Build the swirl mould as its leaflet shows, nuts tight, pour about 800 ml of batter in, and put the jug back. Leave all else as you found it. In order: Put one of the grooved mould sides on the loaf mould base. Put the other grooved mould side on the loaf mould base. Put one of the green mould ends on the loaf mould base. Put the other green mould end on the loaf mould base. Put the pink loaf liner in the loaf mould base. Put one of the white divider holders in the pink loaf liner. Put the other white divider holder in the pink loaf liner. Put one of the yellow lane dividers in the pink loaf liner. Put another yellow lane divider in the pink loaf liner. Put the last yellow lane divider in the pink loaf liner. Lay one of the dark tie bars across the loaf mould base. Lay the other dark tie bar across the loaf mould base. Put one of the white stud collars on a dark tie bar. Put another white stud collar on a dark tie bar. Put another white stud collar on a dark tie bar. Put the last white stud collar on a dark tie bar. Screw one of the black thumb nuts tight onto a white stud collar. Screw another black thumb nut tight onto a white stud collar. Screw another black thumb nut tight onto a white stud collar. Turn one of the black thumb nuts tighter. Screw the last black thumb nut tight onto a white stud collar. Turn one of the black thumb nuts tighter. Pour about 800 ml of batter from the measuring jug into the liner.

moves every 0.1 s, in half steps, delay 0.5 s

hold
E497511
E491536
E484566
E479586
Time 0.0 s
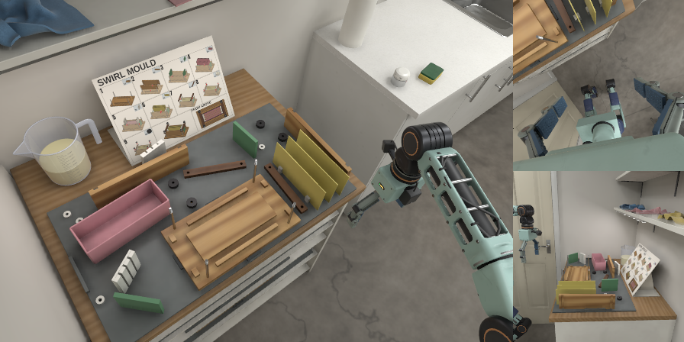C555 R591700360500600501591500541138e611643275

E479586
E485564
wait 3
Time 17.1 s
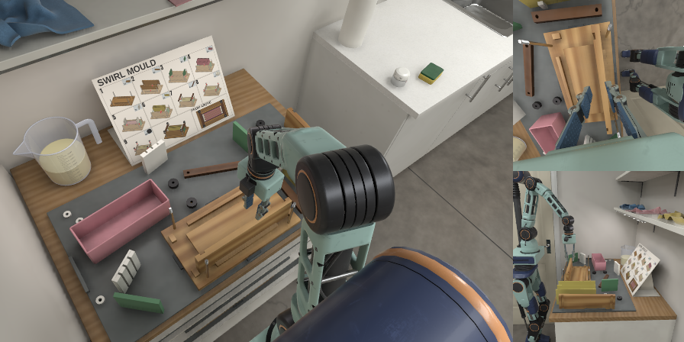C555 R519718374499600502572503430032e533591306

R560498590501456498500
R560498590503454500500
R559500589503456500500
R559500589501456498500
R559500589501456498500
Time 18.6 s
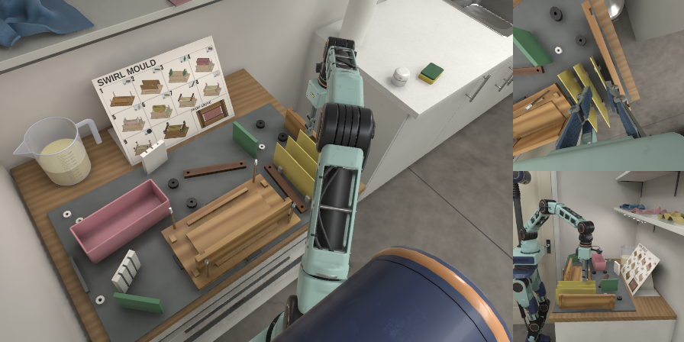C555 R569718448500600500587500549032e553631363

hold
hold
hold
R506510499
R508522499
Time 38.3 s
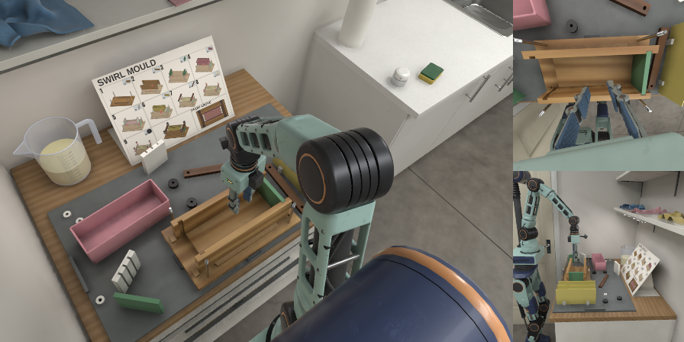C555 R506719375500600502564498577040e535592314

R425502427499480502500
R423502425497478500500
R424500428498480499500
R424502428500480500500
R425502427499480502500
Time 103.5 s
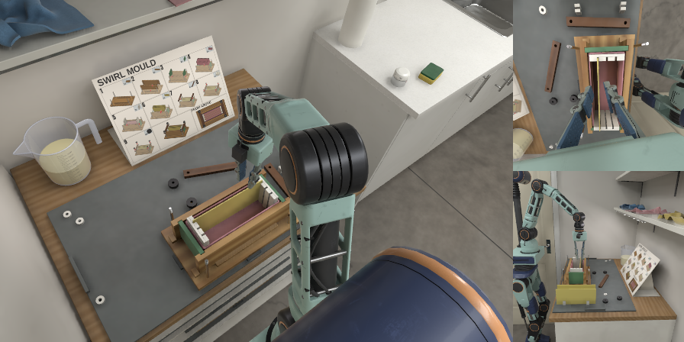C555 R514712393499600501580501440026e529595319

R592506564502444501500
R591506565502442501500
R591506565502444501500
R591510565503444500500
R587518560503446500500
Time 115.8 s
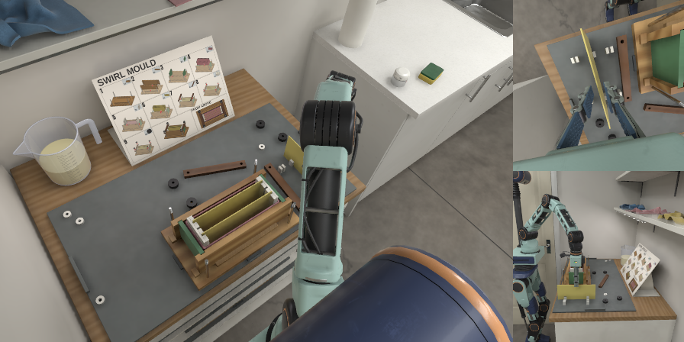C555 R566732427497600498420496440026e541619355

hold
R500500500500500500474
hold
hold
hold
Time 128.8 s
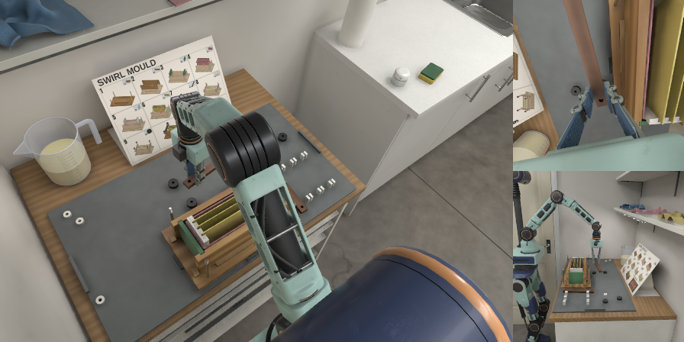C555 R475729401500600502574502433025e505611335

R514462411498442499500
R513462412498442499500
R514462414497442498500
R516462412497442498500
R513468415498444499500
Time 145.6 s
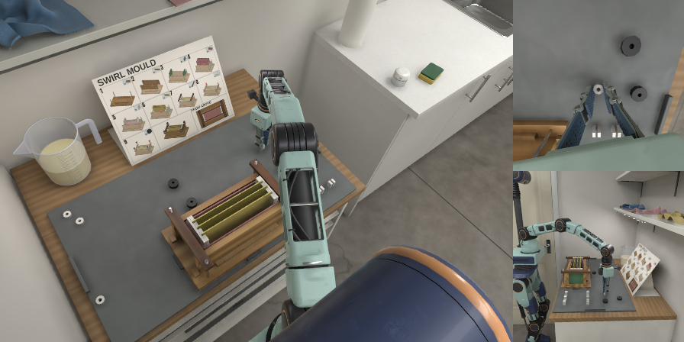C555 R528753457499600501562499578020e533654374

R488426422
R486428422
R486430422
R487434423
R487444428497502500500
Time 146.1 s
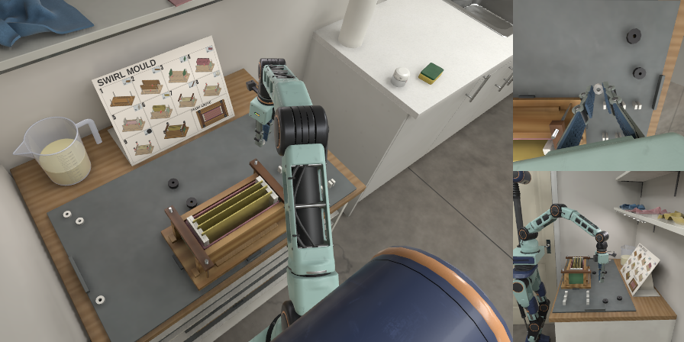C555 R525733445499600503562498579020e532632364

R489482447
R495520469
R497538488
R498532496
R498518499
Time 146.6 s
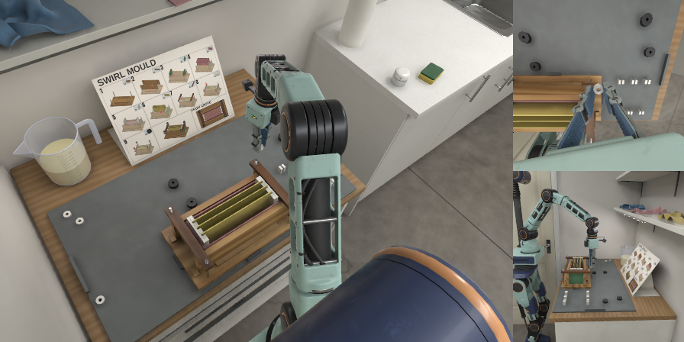C555 R521713422499600503562498578020e531607341

hold
hold
hold
R498504503
R496508505
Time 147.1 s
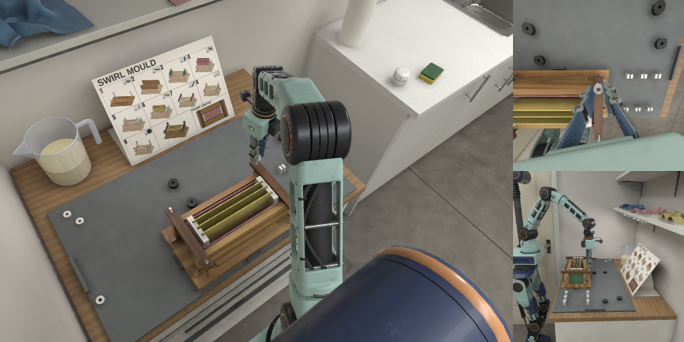C555 R520719417499600501562500578020e531606340

R498512503502500501500
R499514502
R500516500
R500522500
R500522500
R500516500
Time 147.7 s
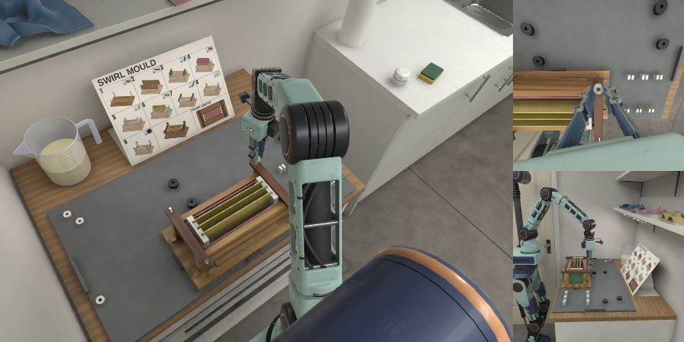C555 R520721418499600502562499578020e531607342

R500510500
hold
hold
R500506500499500502513
hold
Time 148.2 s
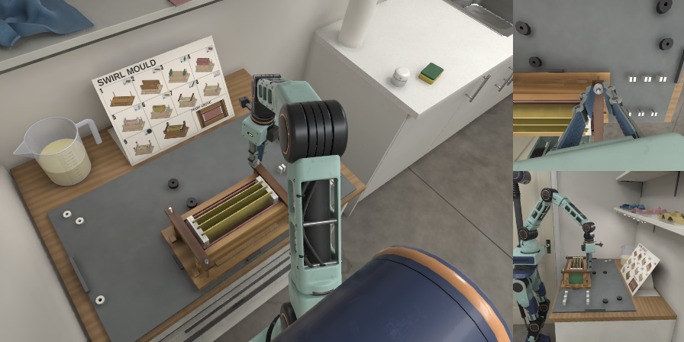C555 R520725418499600502562499578020e531608343

hold
R500500500
hold
hold
hold
hold
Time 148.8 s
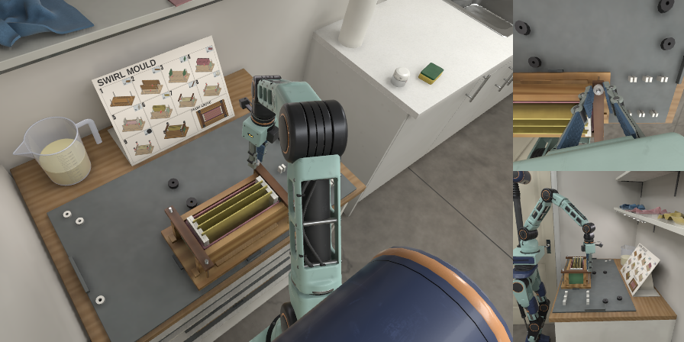C555 R520726418498600502562500578028e531609344

R500482500
R498462499500500500510
R492442494
R482436484
R459454462500502500500
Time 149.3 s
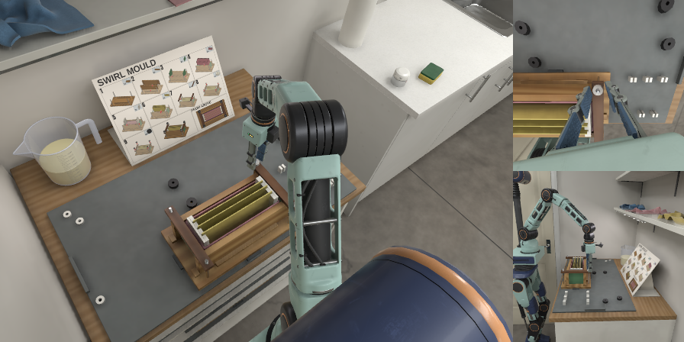C555 R520726418498600502562500578033e531609344

R438480439498506499500
R425500429498506499500
R422510427498506499500
R425514427500506500500
R423514425500506500500
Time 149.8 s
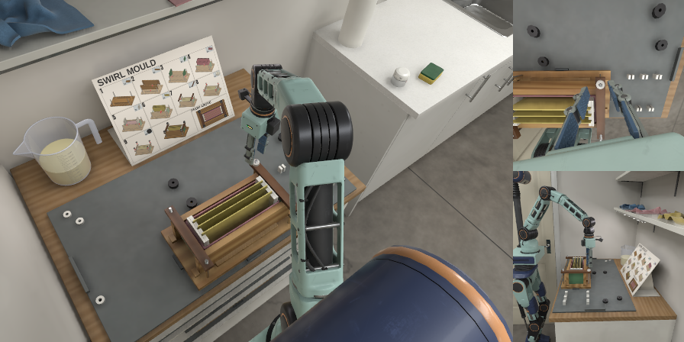C555 R518715417498600502563500578044e531605338

R422512424500506500500
R421512426498506499500
R422514427497504500500
R421514426497504500500
R423514426500506500500
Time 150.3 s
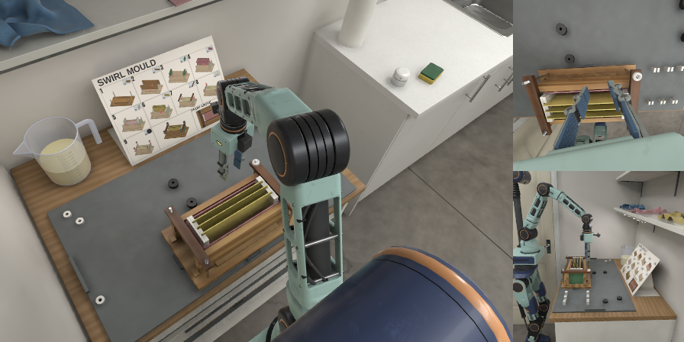C555 R499715399499600502567499575044e525599327

R423512425500506500500
R425512427499506502500
R421514426499506502500
R421514426500506500500
R422514427498506499500
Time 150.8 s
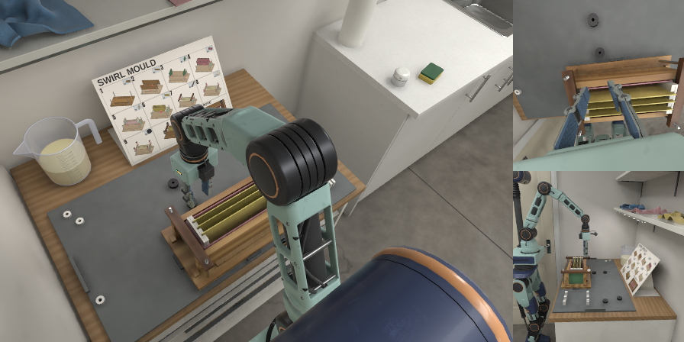C555 R477718379499600501570500571044e519597319

R422514424
R423514426499504502500
R423512425499506502500
R422514427499506502500
R422520427500506500500
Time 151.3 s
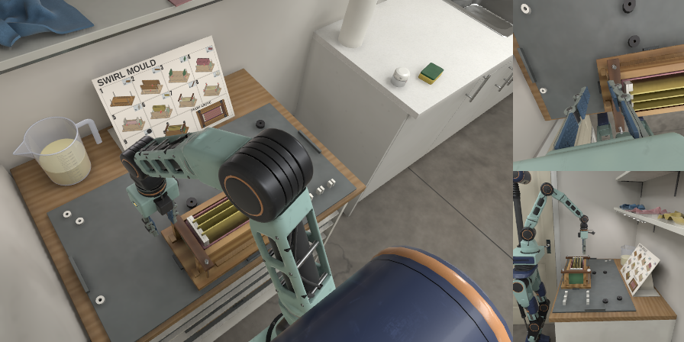C555 R456722359500600502574499567044e510598314

R427530431500506500500
R435550437
R449568452500504503500
R465578467
R480574483
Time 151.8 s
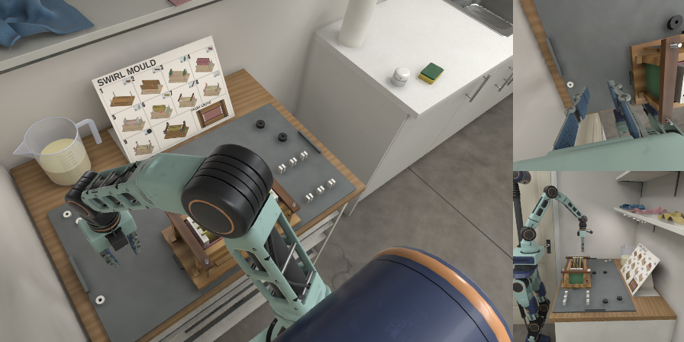C555 R435725339500600501578500563044e499602310

R493558492
R498538499
R502520501
hold
hold
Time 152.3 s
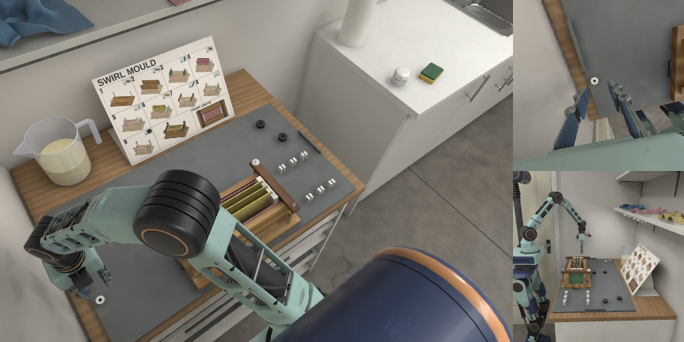C555 R419740324500600501580499560044e483612307

hold
R497514498
R495530496500502497500
R497536498
R497530500
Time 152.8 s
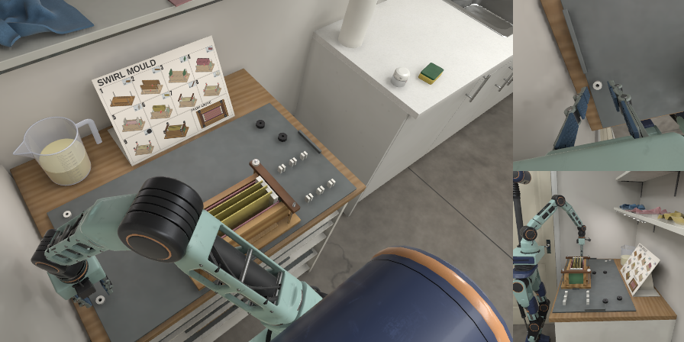C555 R418749323500600501580500560044e478617308

R500516500
hold
hold
R500500500
R500500500500500500460
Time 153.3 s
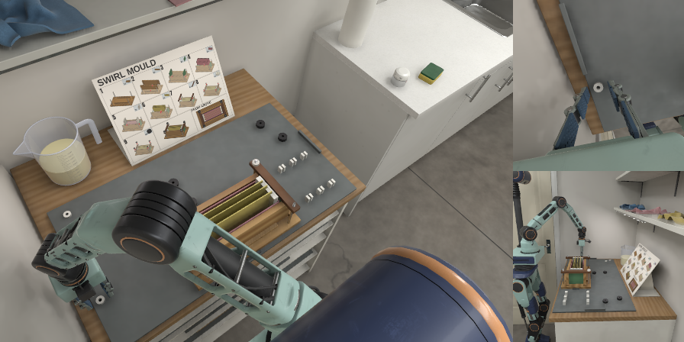C555 R417755322501600500581499559044e474621309

R500500500500500500460
R500500500500500500460
R500500500500500500466
hold
hold
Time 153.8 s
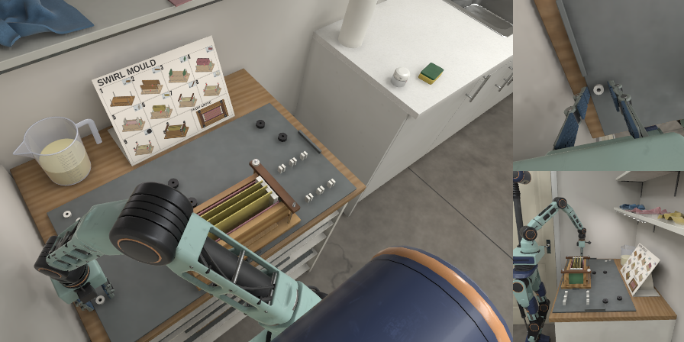C555 R417756322501600500581499559044e474621309

hold
hold
hold
hold
Re497500488
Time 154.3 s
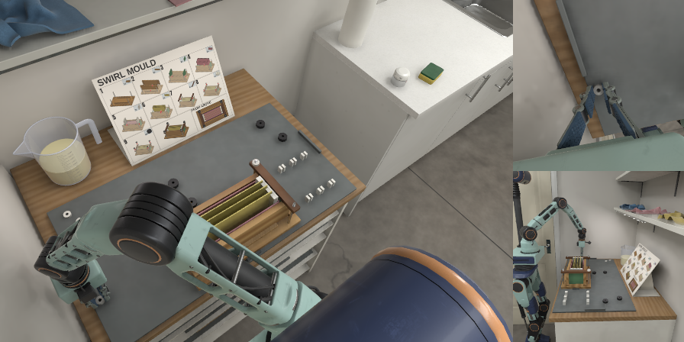C555 R417756322501600500581499559019e474621309

Re496498479
Re494500475
R500492500
R502474501
R510454503
R525434506
R547426510
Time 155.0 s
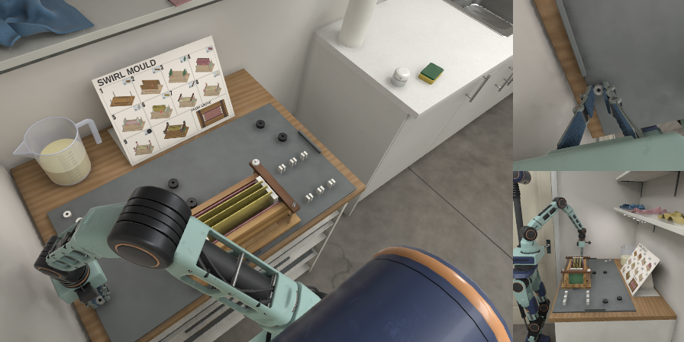C555 R417756322501600500581499559019e474621306

R572432517
R589444521
R595448523
R595450523
R598448523
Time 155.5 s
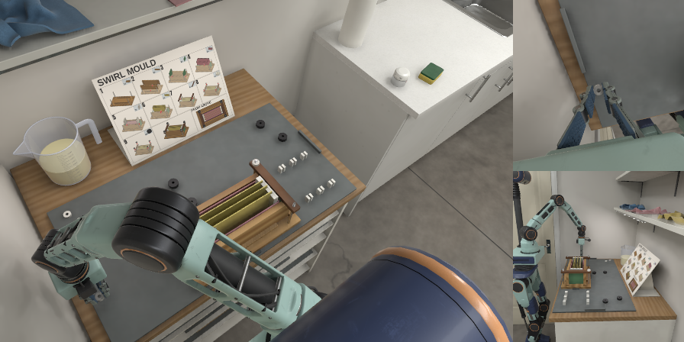C555 R420747323500600501581499559019e479615304

R598448523
R598450523
R596450522
R595450523498500499500
R595452523
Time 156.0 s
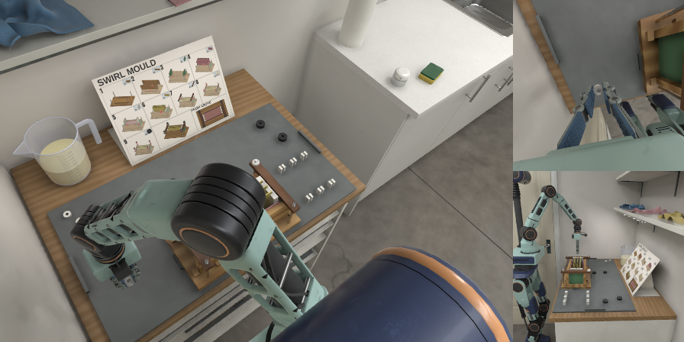C555 R442731328500600501581500559019e500599303

R593458522
R581480518
R555516513
R530540510
R511542506
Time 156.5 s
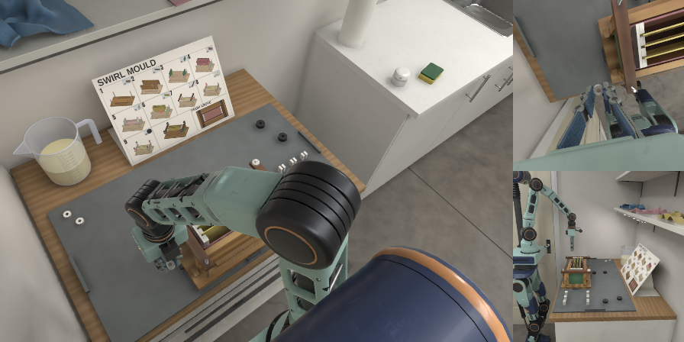C555 R471716334499600501581500559019e530589295

R503530502
R501514498
hold
hold
hold
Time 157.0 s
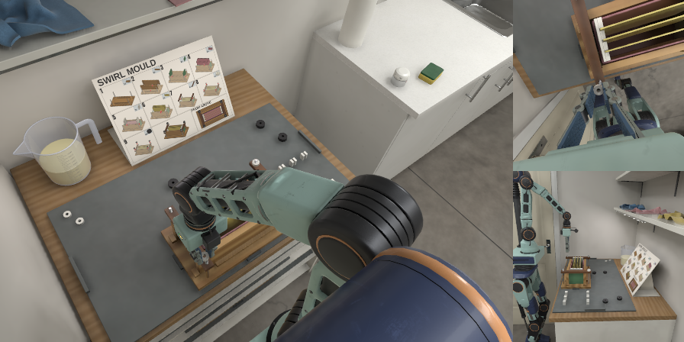C555 R487716338500600500581500559019e535589293

R500504503
R502508504497500500500
R500512503
R499512502
R500516500
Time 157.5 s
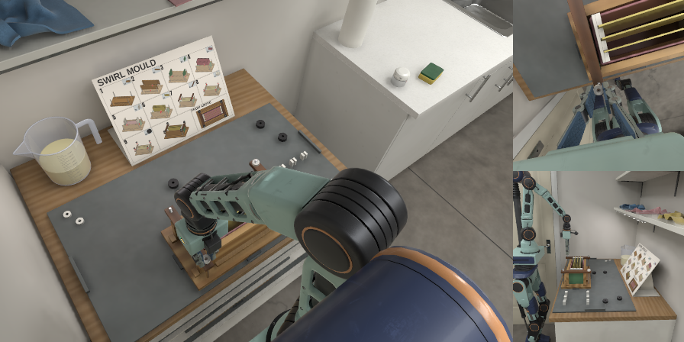C555 R487720338500600501581499559019e533589294

R500518500
R500518500
R500514500
R501508498
hold
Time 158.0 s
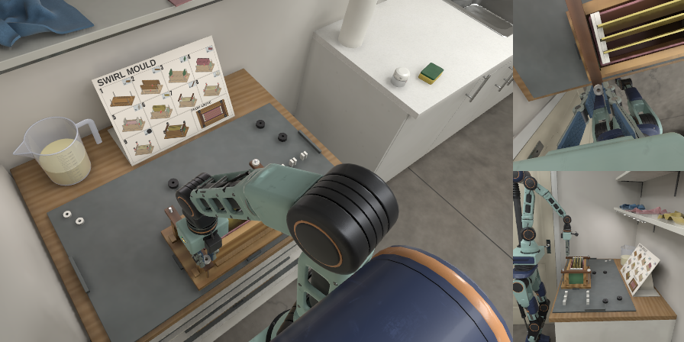C555 R487722338500600499581500559019e531589296

R500502500
hold
hold
hold
R500502500500500500514
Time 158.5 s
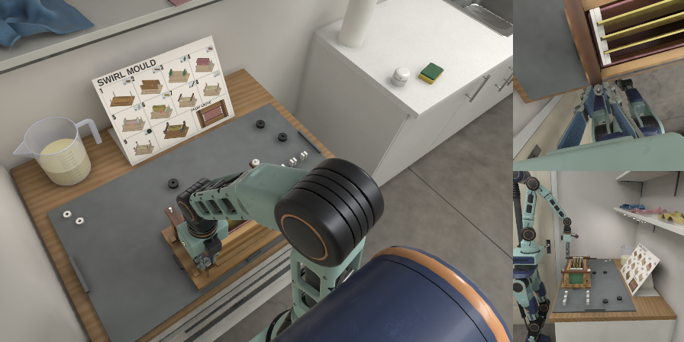C555 R487726338500600499581500559019e528590298

hold
hold
hold
hold
hold
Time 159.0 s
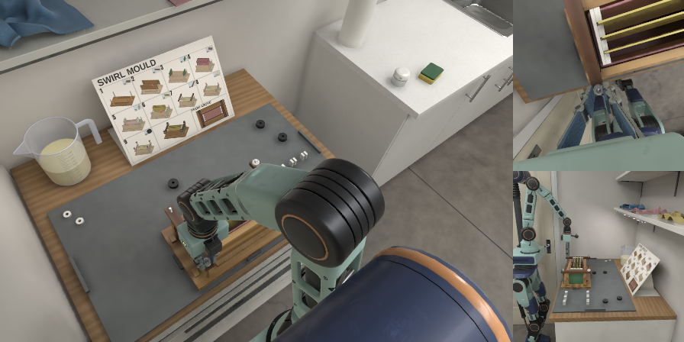C555 R487726338500600499581500559019e528590298

R500482500
R499462502
R492442504
R480438507500502500510
R453458520503504500500
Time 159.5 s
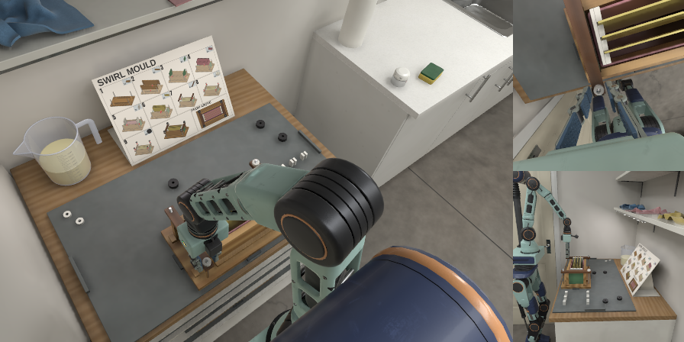C555 R487726338500600499581500559034e528590298

R425486531504506501500
R408512536503506502500
R404522538503506502500
R404526538505506504500
R404526538506508505500e419528529
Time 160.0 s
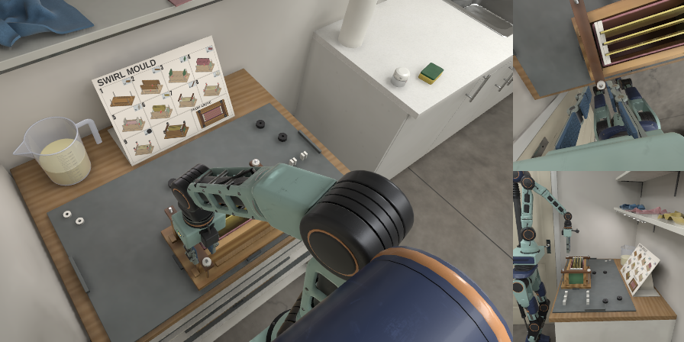C555 R484714340500600500581500558040e534589293

R403526540506508505500
R403526540506506505500
R402528542506506505500
R400526540506508505500
R403526540506508505500
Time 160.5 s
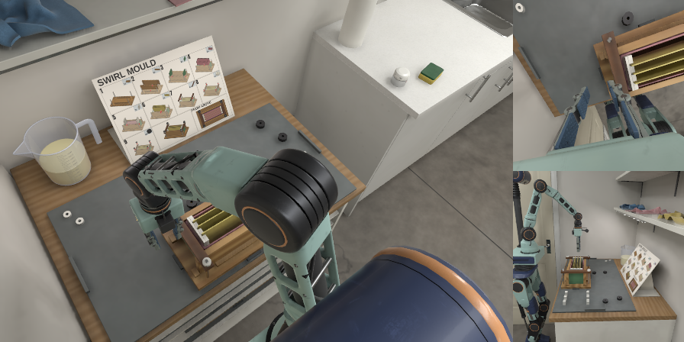C555 R460718350499600503585499553044e517593303

R403526540506506505500
R403526540506506505500
R403526540506508505500
R406526540506508505500
R403528540508506506500
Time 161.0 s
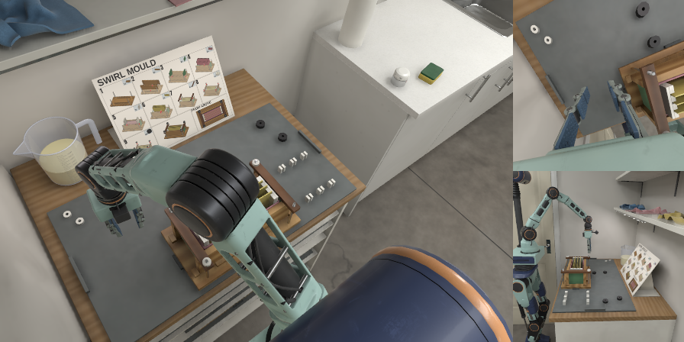C555 R433725361497600508588499547044e495604310

R403532540508506506500
R410538538506506505500
R434548528505504504500
R458558519
R480552510502502504500
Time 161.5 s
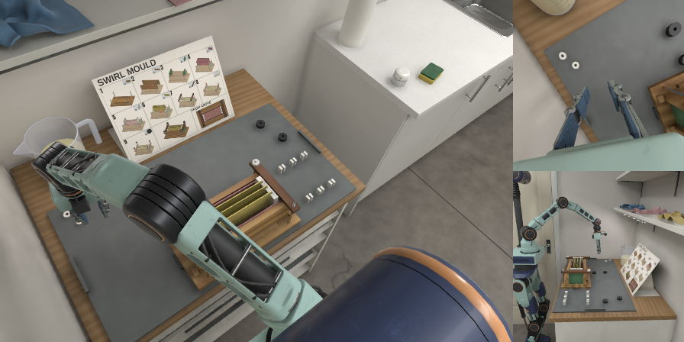C555 R405732372495599513591499540044e474626318

R492536504
R499518502
hold
R500500500
hold
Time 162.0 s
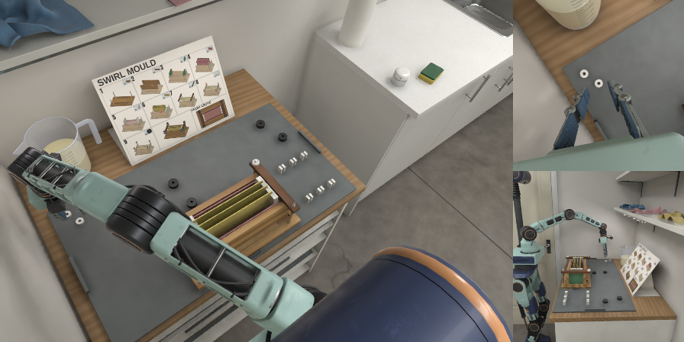C555 R390744379494599516593499537044e465645322

R500502500
R502510501
R504520501500498500500
R504526501
R502528501
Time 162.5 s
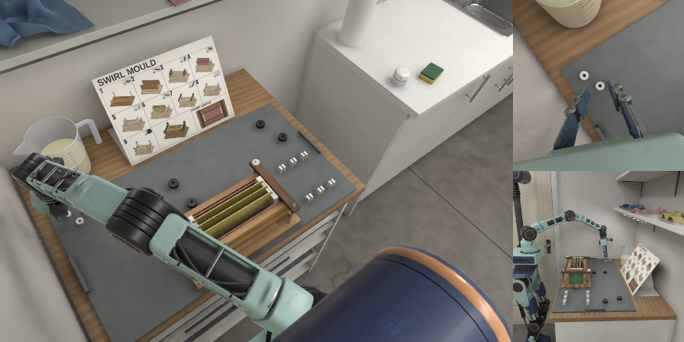C555 R390748379493598517593500537044e464648323

R500526500
R500520500
R500510500
hold
hold
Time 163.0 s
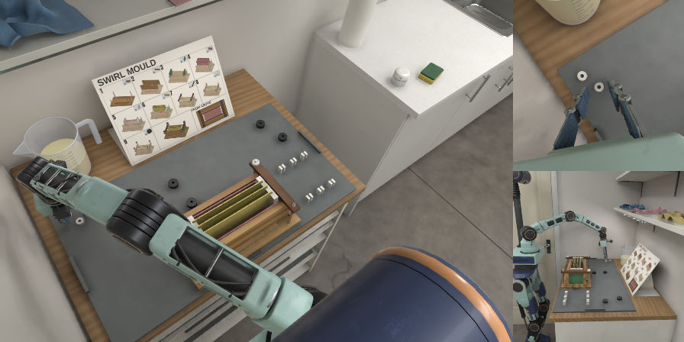C555 R390753379493598517593500538044e463650323

R500500500500500500460
R500500500500500500460
R500500500500500500460
R500500500500500500464
hold
hold
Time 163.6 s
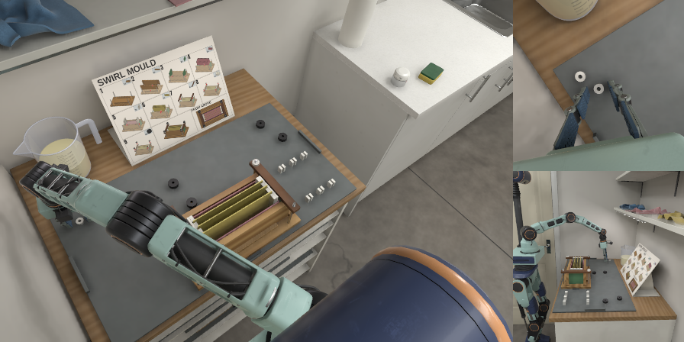C555 R390755379493598517593500537044e463651324

hold
hold
hold
hold
R500482500
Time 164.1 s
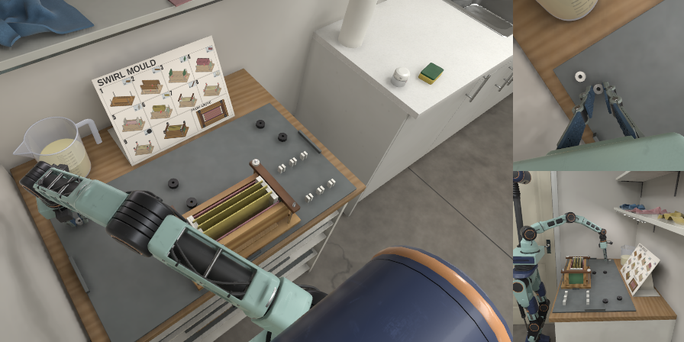C555 R390755379493598517593500537021e463651324

R500460500
R501430498
R506412499
R514400501
R530400500
R554414501
R575428503
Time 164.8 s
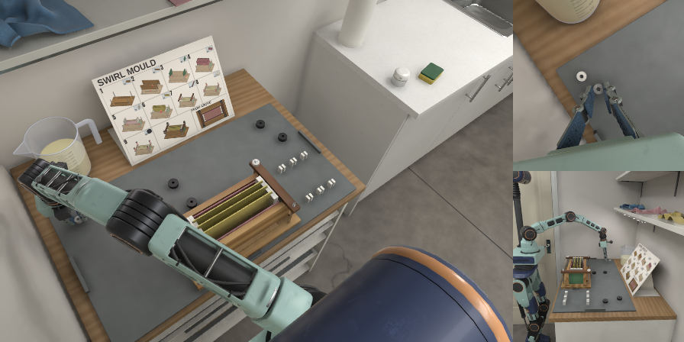C555 R390749379493598517593501537020e464647323

R592450504
R604468505
R609484504
R608490503
R608490503
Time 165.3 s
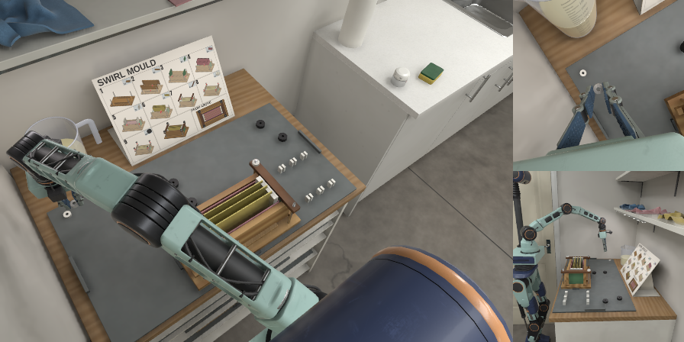C555 R399725379492598517593501538020e475626319

R610490502
R608490503
R606490502
R606490502
R608490503
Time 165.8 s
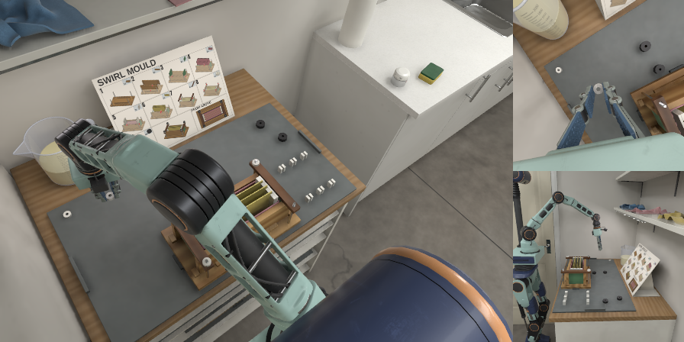C555 R424718380492598517593501538020e489610316

R609490504498502499500
R609490504
R608490503
R606490502
R608490503
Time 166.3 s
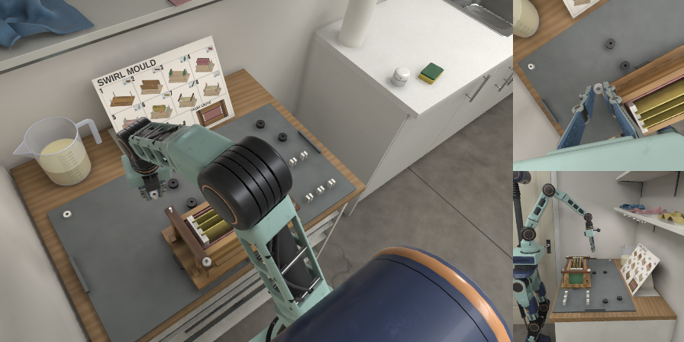C555 R453715380492598517593501538020e507599312

R609490504
R608490503
R608490503
R606490502
R608490503
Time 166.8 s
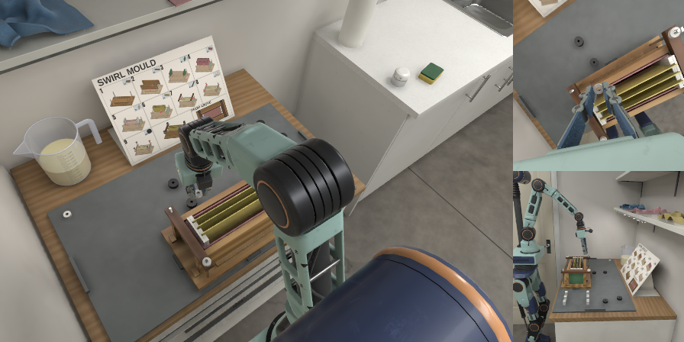C555 R486712380492598517593501537020e526591305

R608490503500500500500
R606492504
R605498503
R598508503
R570530503
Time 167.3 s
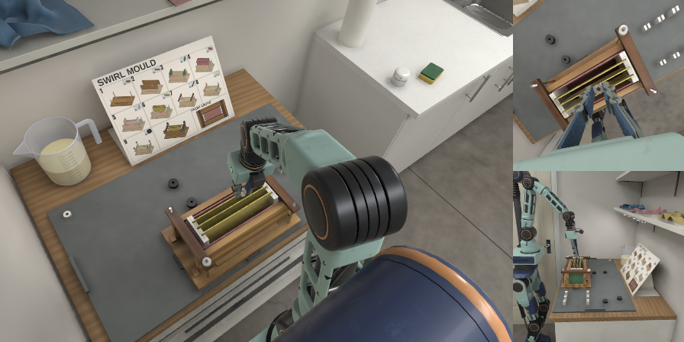C555 R515710381493598517593501537020e537589299

R542550501
R517552500
R506538502
R500520500
hold
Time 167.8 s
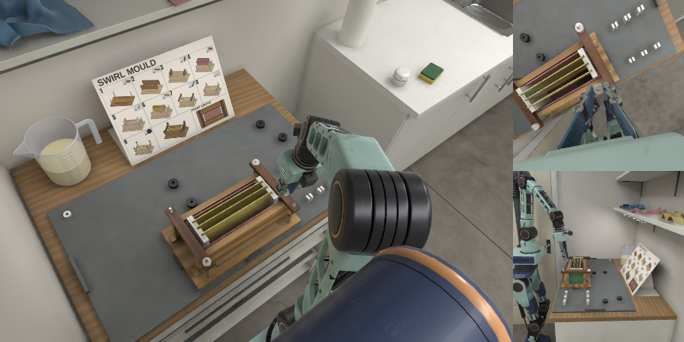C555 R543710381492598517593501537020e540589300

hold
hold
R502502497
R504506495501500498500
R505510496
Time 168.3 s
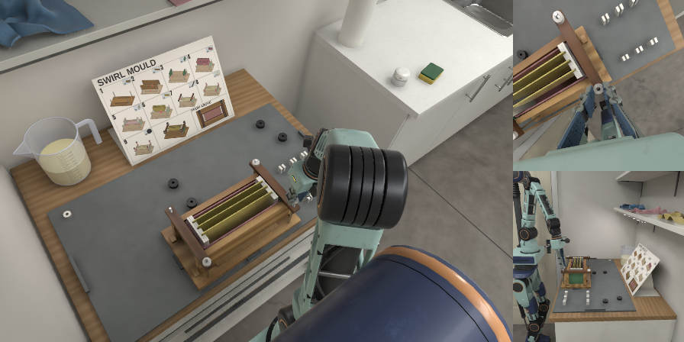C555 R546720382493598517593500537020e538590307

R503514500
R500516500
R500518500
R500518500
R500518500
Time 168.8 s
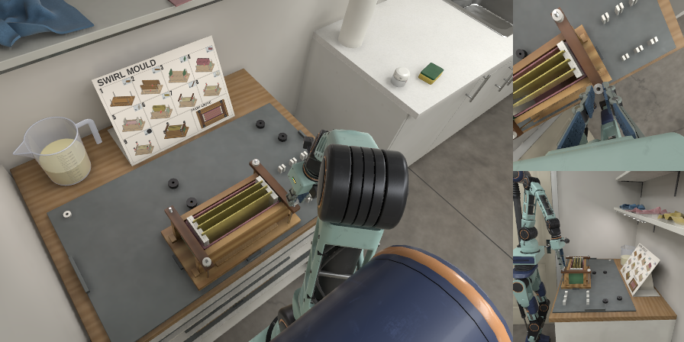C555 R547720381493598517593500537020e538590307

R500512500
hold
hold
hold
R500504500500500500513
